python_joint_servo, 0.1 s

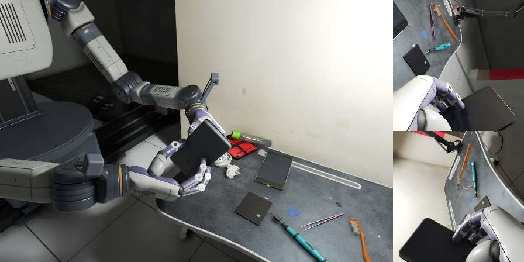R joints 39 4 -30 60 -93 33 -124, 710 70 395, 9 98 18, 84 2 -54, 49, tips 16 14 125, 21 69 124, 4 87 126, -13 86 122, -27 78 109. L joints 27 13 -8 74 81 -44 57, 703 115 397, 26 -95 19, -84 -12 52, 48, tips 17 -17 124, 21 -71 124, 3 -89 126, -13 -87 122, -27 -78 109. Torso joints 154. Camera 931 -235 692, -48 70 -53, 82 57 0
right.servo_j([0.685, 0.073, -0.524, 1.045, -1.626, 0.582, -2.162])
right.gripper.move(0.049)
right.move_thumb(0.016, 0.014, 0.125)
right.move_index(0.021, 0.069, 0.124)
right.move_middle(0.004, 0.087, 0.126)
right.move_ring(-0.013, 0.086, 0.122)
right.move_little(-0.027, 0.078, 0.109)
left.servo_j([0.478, 0.233, -0.146, 1.287, 1.414, -0.766, 1.002])
left.gripper.move(0.048)
left.move_thumb(0.017, -0.017, 0.124)
left.move_index(0.021, -0.071, 0.124)
left.move_middle(0.003, -0.089, 0.126)
left.move_ring(-0.013, -0.087, 0.122)
left.move_little(-0.027, -0.078, 0.109)
torso.move(0.154)

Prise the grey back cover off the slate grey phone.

right.servo_j([0.686, 0.076, -0.522, 1.044, -1.622, 0.587, -2.164])
right.gripper.move(0.033)
right.move_thumb(0.017, 0.034, 0.121)
right.move_middle(0.004, 0.076, 0.125)
right.move_ring(-0.013, 0.082, 0.122)
right.move_little(-0.028, 0.078, 0.109)
left.servo_j([0.480, 0.235, -0.141, 1.281, 1.427, -0.773, 0.989])
left.gripper.move(0.033)
left.move_thumb(0.016, -0.029, 0.122)
left.move_middle(0.004, -0.078, 0.125)
left.move_ring(-0.013, -0.085, 0.122)
